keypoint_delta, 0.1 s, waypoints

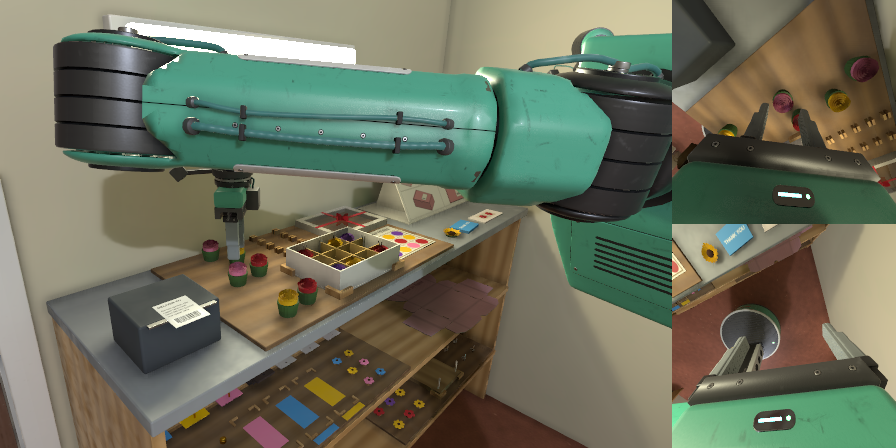R 576 122 1029, 0 100 0, 82 0 57, 110. L -172 311 724, 1 100 1, -5 -1 100, 44. Base. Camera 1195, 2 33 94, 100 -4 0

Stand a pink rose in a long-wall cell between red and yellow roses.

R500500500501501500501500500 L501530500502500500502500500 B500500500
